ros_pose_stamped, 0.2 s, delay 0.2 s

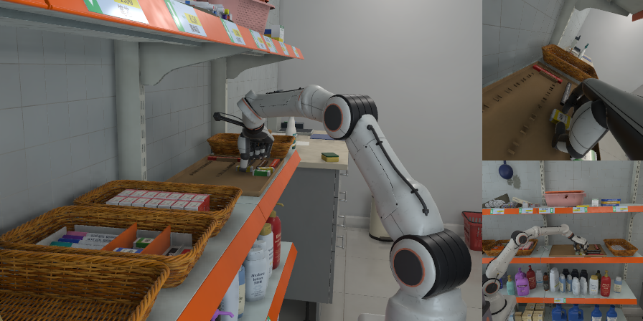R 573 -642 9, 14 -13 -98, 1 -99 14, 11, tips 24 42 155, 25 87 156, 9 62 93, -14 57 83, -30 58 75. Base. Camera 223 937 357, 22 -96 -19, -97 -23 1
pose: {position: {x: 0.5727, y: -0.6417, z: 0.0091}, orientation: {x: 0.995, y: 0.010, z: 0.072, w: 0.068}}
gripper: {position: 0.0107}
thumb: {thumb_x: 0.0244, thumb_y: 0.0424, thumb_z: 0.1546}
index: {index_x: 0.0250, index_y: 0.0872, index_z: 0.1565}
middle: {middle_x: 0.0091, middle_y: 0.0615, middle_z: 0.0932}
ring: {ring_x: -0.0140, ring_y: 0.0573, ring_z: 0.0830}
little: {little_x: -0.0303, little_y: 0.0576, little_z: 0.0751}
base: {forward: 0.0000, left: 0.0000, turn_left: 0.000}

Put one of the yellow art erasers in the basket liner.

pose: {position: {x: 0.5748, y: -0.6085, z: 0.0378}, orientation: {x: 0.996, y: 0.010, z: 0.061, w: 0.060}}
gripper: {position: 0.0000}
thumb: {thumb_x: 0.0254, thumb_y: 0.0500, thumb_z: 0.1519}
index: {index_x: 0.0261, index_y: 0.0806, index_z: 0.1540}
middle: {middle_x: 0.0092, middle_y: 0.0645, middle_z: 0.0888}
ring: {ring_x: -0.0143, ring_y: 0.0600, ring_z: 0.0793}
little: {little_x: -0.0307, little_y: 0.0593, little_z: 0.0725}
base: {forward: 0.0000, left: -0.0002, turn_left: 0.000}
